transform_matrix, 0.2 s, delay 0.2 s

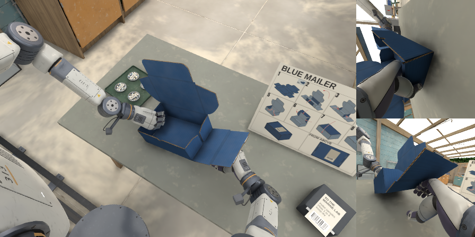R 553 -190 855, -9 77 -63, 60 55 58, 54, tips 15 12 124, 21 81 125, 4 81 125, -12 82 122, -27 84 109. L 539 93 816, 72 5 -69, -6 100 1, 3, tips 19 -37 123, 20 -57 124, 4 -53 123, -12 -52 120, -27 -55 109. Base. Camera 227 -311 1656, 38 35 -86, 67 -74 -1
right matrix: -0.796 0.599 -0.092 0.553 0.325 0.550 0.769 -0.190 0.511 0.582 -0.633 0.855; gripper: 0.054; thumb: 0.015 0.012 0.124; index: 0.021 0.081 0.125; middle: 0.004 0.081 0.125; ring: -0.012 0.082 0.122; little: -0.027 0.084 0.109
left matrix: -0.694 -0.056 0.717 0.539 -0.029 0.998 0.050 0.093 -0.719 0.014 -0.695 0.816; gripper: 0.003; thumb: 0.019 -0.037 0.123; index: 0.020 -0.057 0.124; middle: 0.004 -0.053 0.123; ring: -0.012 -0.052 0.120; little: -0.027 -0.055 0.109
base: 0.000 0.000 0.000

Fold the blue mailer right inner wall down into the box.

right matrix: -0.904 0.415 -0.100 0.551 0.186 0.593 0.783 -0.178 0.384 0.690 -0.613 0.868
left matrix: -0.704 -0.059 0.708 0.538 -0.023 0.998 0.060 0.093 -0.710 0.026 -0.704 0.808; gripper: 0.000; thumb: 0.018 -0.062 0.112; index: 0.020 -0.044 0.119; middle: 0.004 -0.050 0.121; ring: -0.012 -0.053 0.120
